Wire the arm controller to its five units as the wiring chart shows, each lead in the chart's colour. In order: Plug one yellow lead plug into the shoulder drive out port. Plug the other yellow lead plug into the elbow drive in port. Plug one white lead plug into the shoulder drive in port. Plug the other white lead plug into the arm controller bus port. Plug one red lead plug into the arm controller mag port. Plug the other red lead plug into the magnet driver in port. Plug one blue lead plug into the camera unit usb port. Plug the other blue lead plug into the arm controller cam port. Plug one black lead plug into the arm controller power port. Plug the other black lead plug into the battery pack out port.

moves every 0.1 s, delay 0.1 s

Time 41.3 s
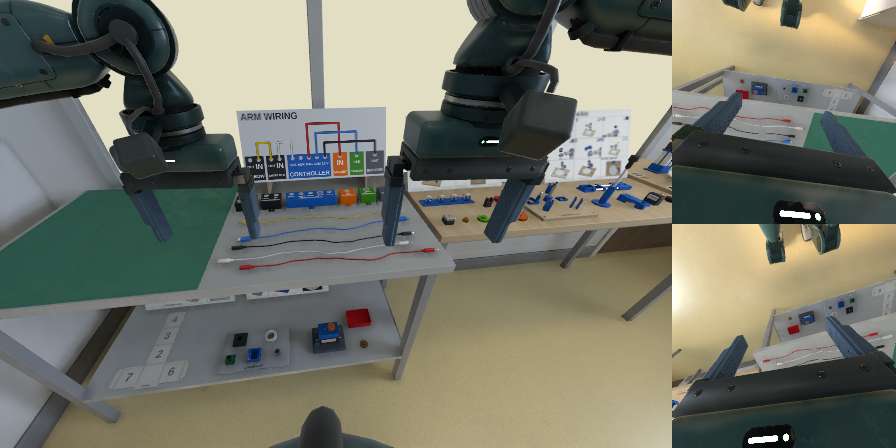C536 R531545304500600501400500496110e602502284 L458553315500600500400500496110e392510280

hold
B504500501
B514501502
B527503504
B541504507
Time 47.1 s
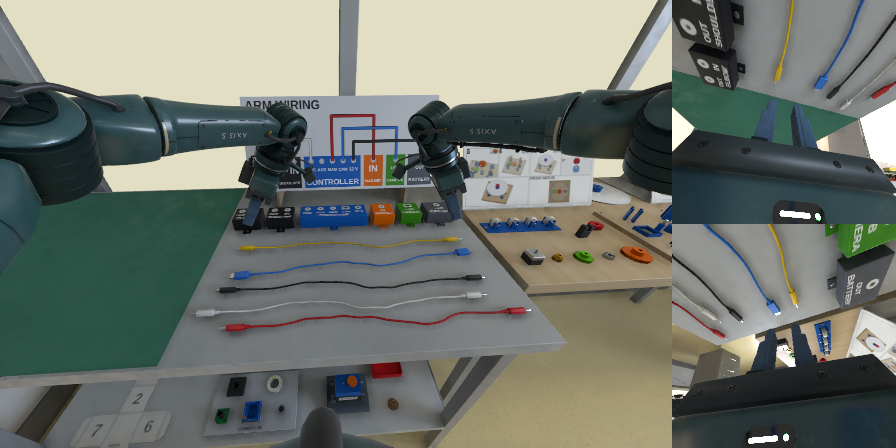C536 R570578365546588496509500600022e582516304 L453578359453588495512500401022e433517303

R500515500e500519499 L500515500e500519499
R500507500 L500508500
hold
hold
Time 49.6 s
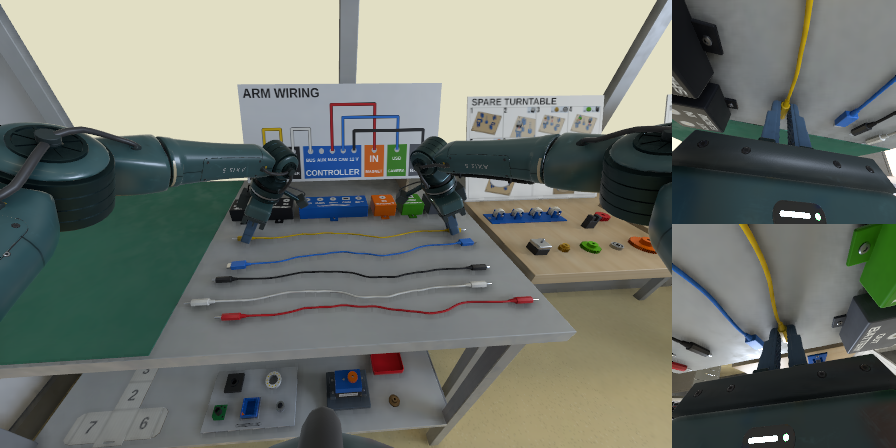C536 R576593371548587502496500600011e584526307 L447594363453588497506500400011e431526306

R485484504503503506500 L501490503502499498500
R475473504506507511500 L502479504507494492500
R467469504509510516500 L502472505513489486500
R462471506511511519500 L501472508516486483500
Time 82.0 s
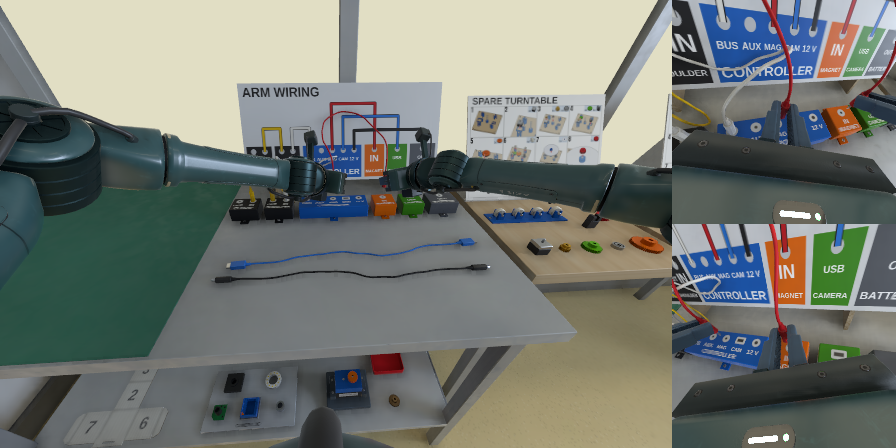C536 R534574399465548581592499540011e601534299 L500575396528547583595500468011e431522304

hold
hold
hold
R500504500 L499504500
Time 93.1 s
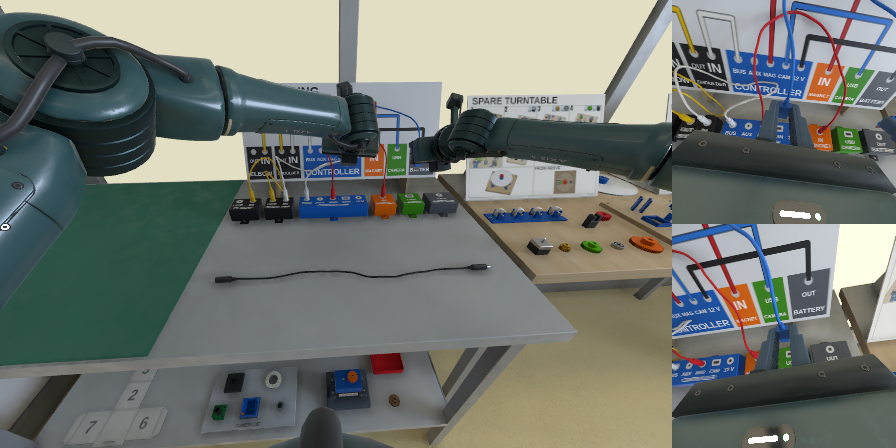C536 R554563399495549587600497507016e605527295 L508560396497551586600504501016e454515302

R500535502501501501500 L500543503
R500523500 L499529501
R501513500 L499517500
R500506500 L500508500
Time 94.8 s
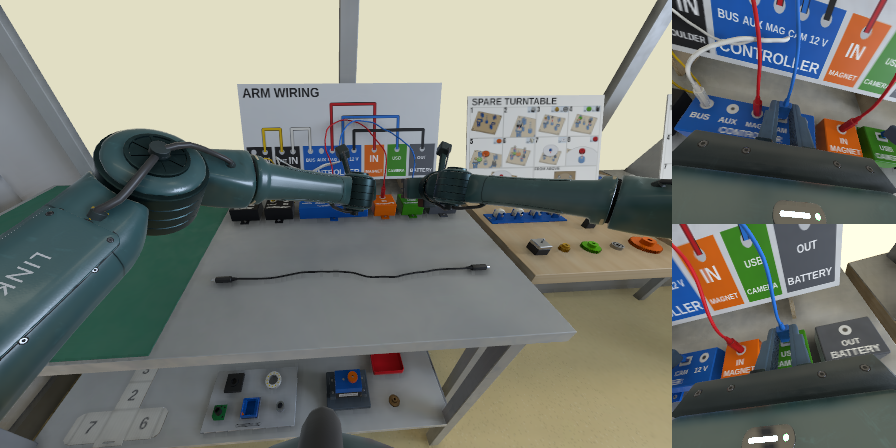C536 R554579401495547588600499506016e604535298 L508580398496546589600500504016e455528306

hold
R500508501 L499509500
R500511501 L499511500
R500515501 L499516501
R501518501 L499519501
R501519501 L499519501
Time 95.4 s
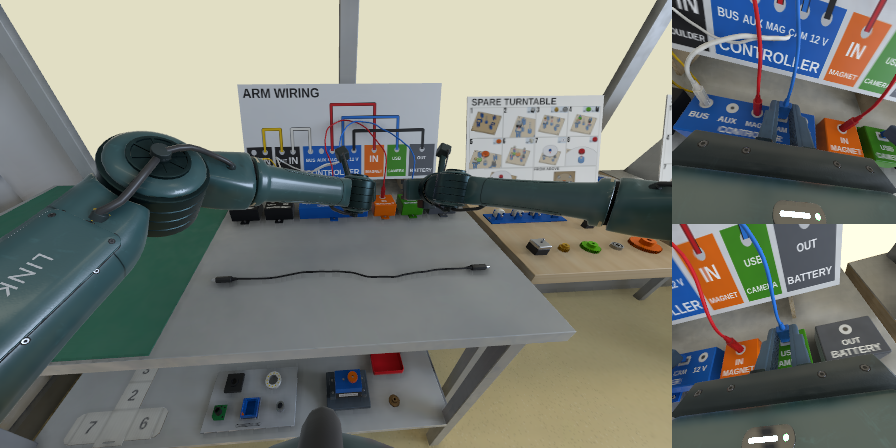C536 R554580401495546589600499506016e604537298 L508581398496545589600500504016e455530307

R500514501 L499514501
R500506501 L499507501
R500500501 L499500501
R500498501 L499499500
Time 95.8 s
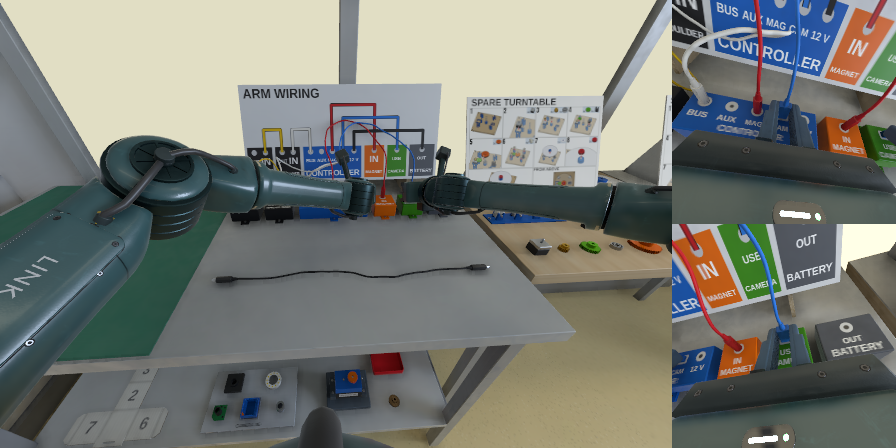C536 R554581401495546589600499506016e604537298 L508581398496545589600500504016e455529306

hold
L499499500
hold
R500498500501500500510 L499499500500499501510
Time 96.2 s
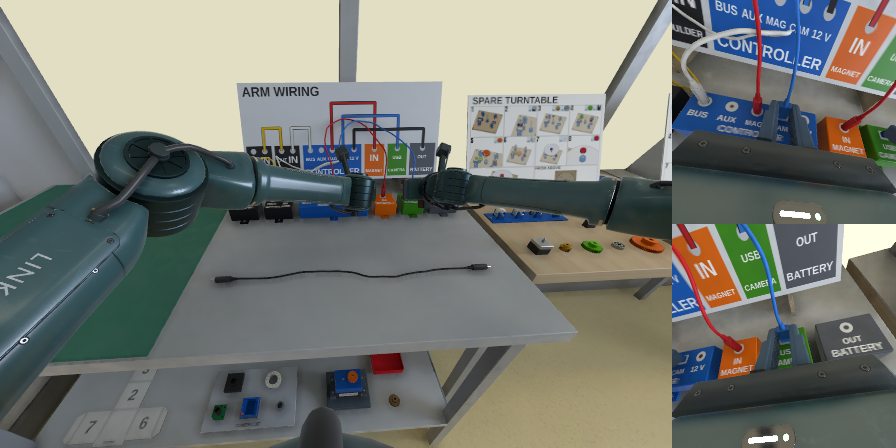C536 R554581400495548587600499506016e604535297 L508581397496547588600500504016e454528306

hold
L500499500500500500500
hold
R500500499 L500499498
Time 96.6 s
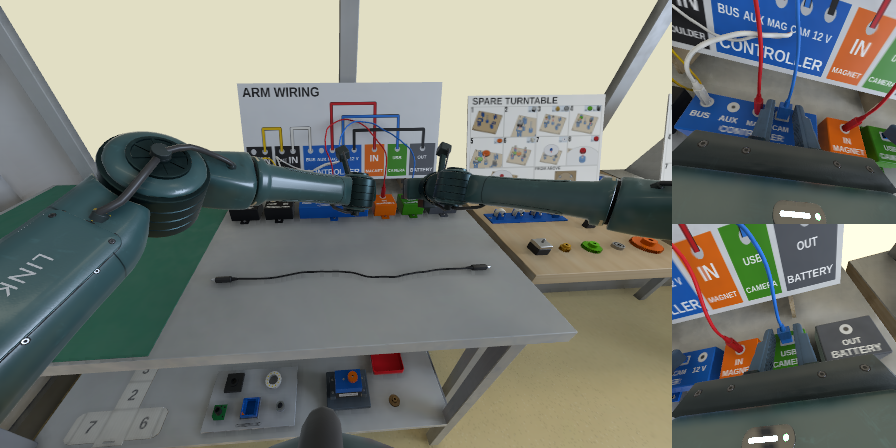C536 R554580401495547588600499506026e604535297 L508581397495547588600501505026e455529306

R501496491 L500494487
R502491482499500499500 L499487476499501501500
R503488476496496495500e513484487 L493484468493506506500
R503487474492491491500e512475485 L486486466486512512500
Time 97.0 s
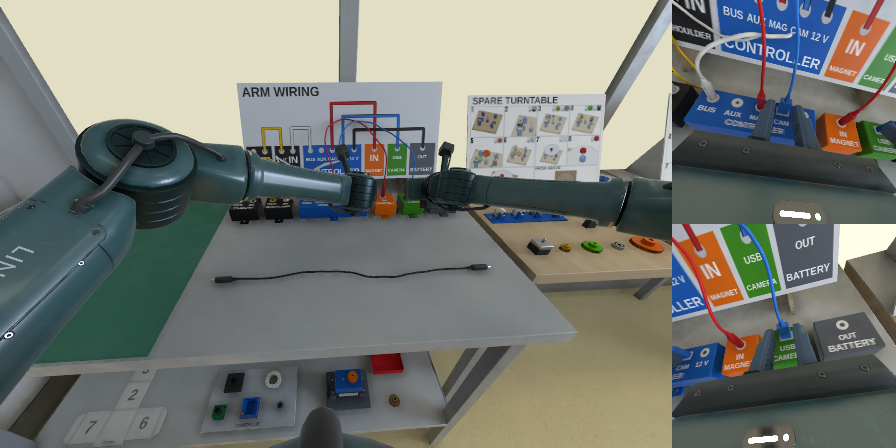C536 R554578396495548587600498506026e607533294 L508577391496548587600502503026e449521305

R505488473488487487500 L480488467483516515500
R506490472485485484496 L477490468482517515496e467469487
R508492473484484482500 L474492469482516515500e469475487
R508493473484483482500 L472494471482516516500e470482488
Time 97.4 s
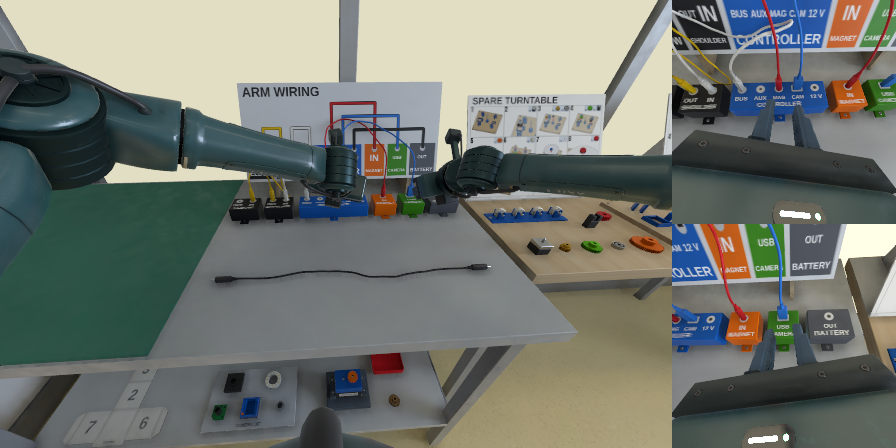C536 R556573385491564576595482526022e611522288 L499572377502567574596520479022e435509300

R510494472483483482500 L470496472482517516500e471488489
R510495472483483483500 L470497472482517515500
R511497472484483482500 L469499472482516515500
R511499473484483482500 L469500472482516516500
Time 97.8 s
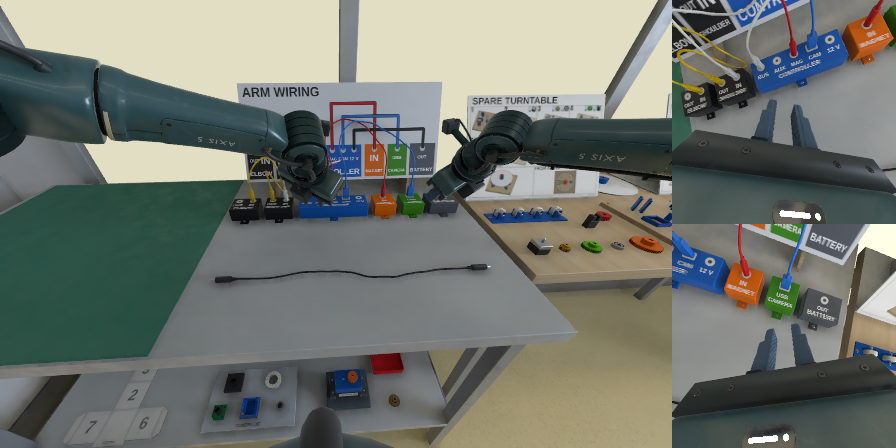C536 R560571374493580559581470550022e612517285 L488570367501581558584531456022e426505296

R511502473484483482500 L469503472482517516500
R511505473484484482500 L469505472482517516500
R511507473484484482500 L470507473482516515500
R511508473484484482500 L470508473482516515500
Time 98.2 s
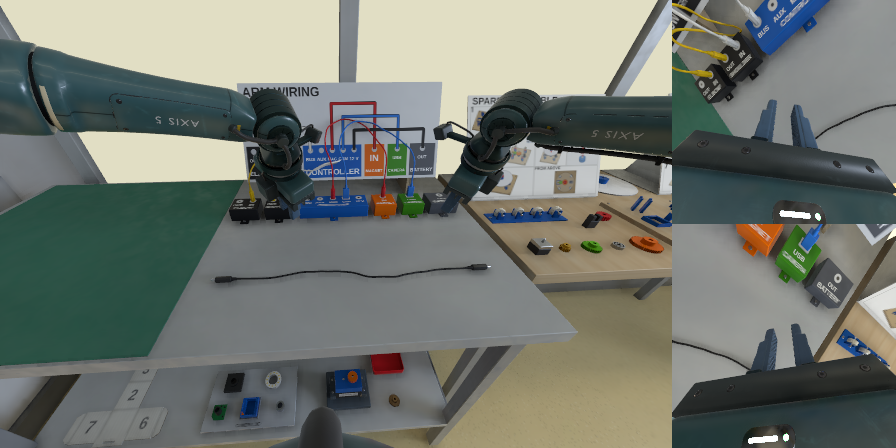C536 R565571363503592539558466574022e611514284 L475571356493592538563534430022e419504293

R511509474484484482500e490492505 L470510473482516516500
R511511475484484482500e489492506 L470512474482516516500
R511512475484483482500e489494507 L471513474482516516500
R511513475484484483500e492501509 L471513474483516515500
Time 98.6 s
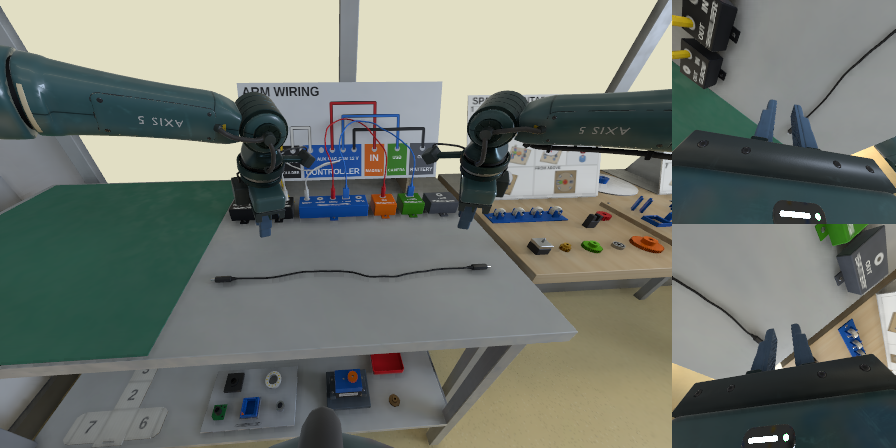C536 R569575352521596520530474592022e607511286 L463575345478596517538525411022e415505292

R511513475484484483500e494507510 L471514474483515515500
R510513476485485483500 L472513476484515515500
R507511481488488486500 L478510481487512512500
R505507488492492491500 L485506487491508508500
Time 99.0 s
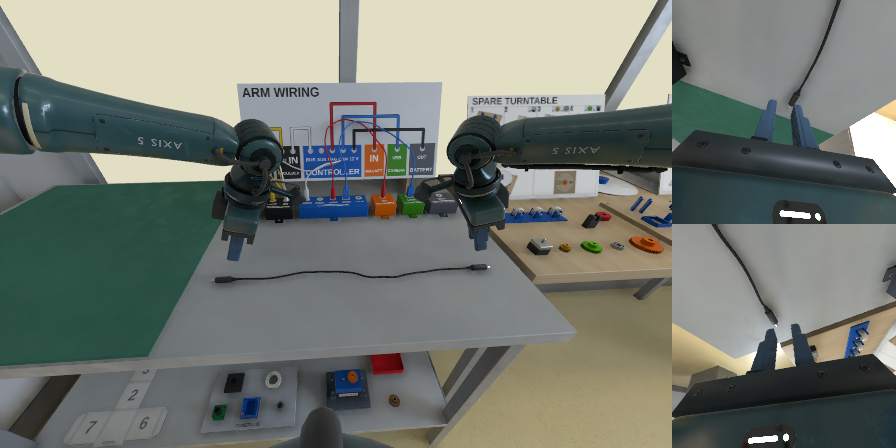C536 R574581341543590505501494600022e603512290 L450581333458591501510505401022e414506293

R503503494495496496500 L493503493
L498502498498501502500
L500500500
hold
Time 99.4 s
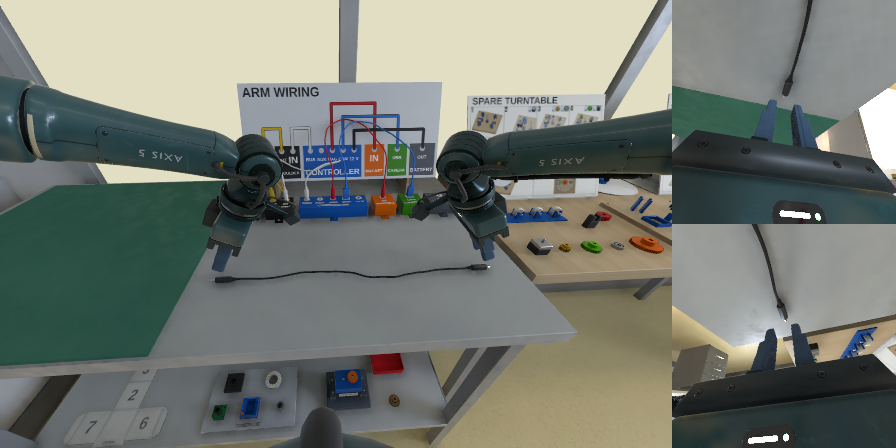C536 R575582338548588502496500600022e603512291 L447582331453588498505500400022e414507293

R500502500 L500501500
R500508500 L500507500
R501515501 L499515499
R502520501 L499521499e502507504
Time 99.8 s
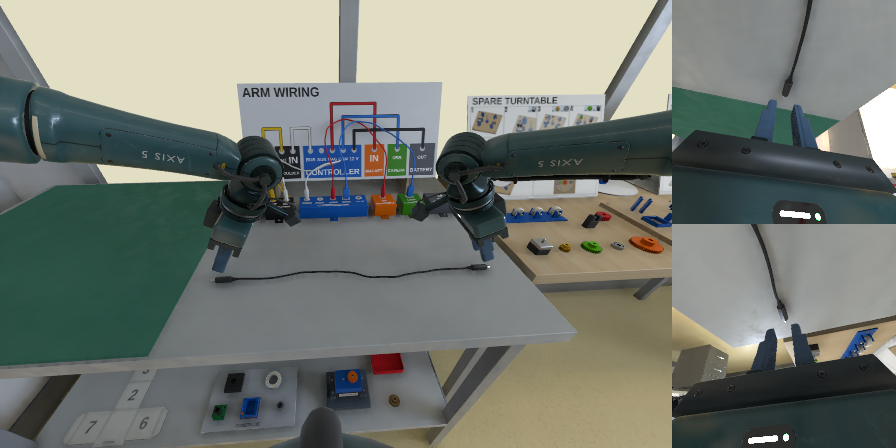C536 R575584338548588502496500600022e603514291 L447584331453588497505500400022e414508294

R502522501 L499522500e502507504
R501519501 L499519500
R500514501 L500514500
R500509500 L500509500
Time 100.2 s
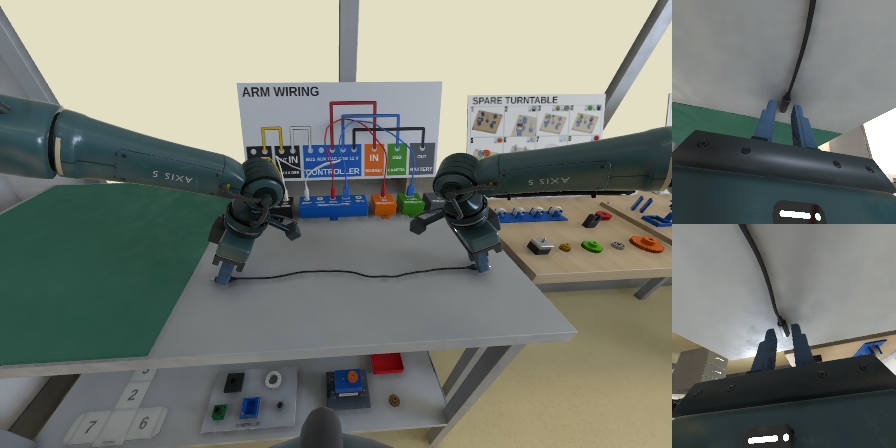C536 R575591339548588502496501600022e603516293 L446591330453588497505499400022e415510295

R500506500 L500506500
R500505500500500500500e502506501
hold
hold
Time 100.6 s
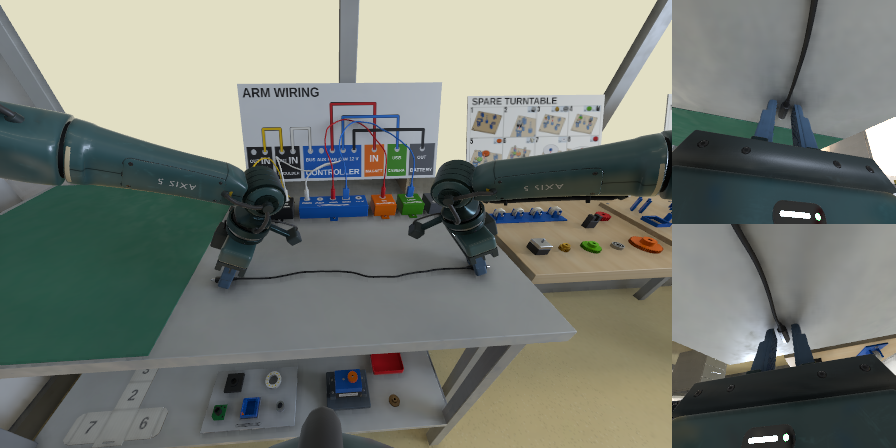C536 R575593339549587502496500600022e603518294 L446594331453588498505500400022e415512296

hold
R500505500500500500478 L500504500500500499478
hold
hold
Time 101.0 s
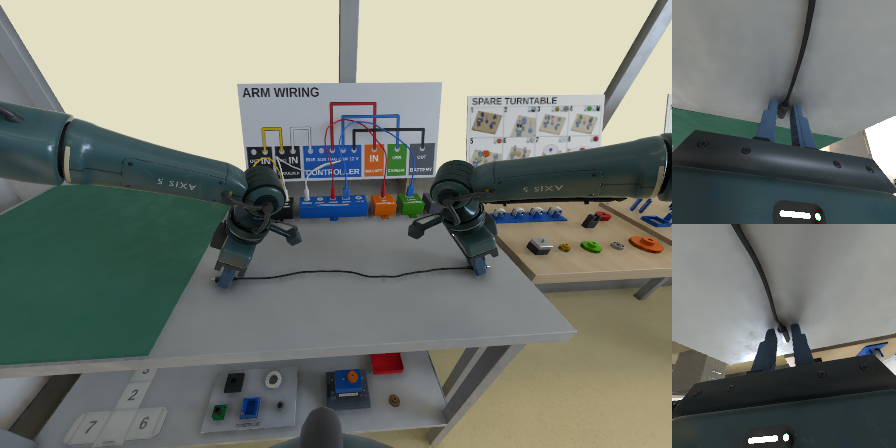C536 R575593339549587502496500600016e603518294 L446594330453588497505499400014e415512297

hold
hold
hold
R500499502500501502500 L501497503501499499500
R499488503501502503500 L505484505503498497500
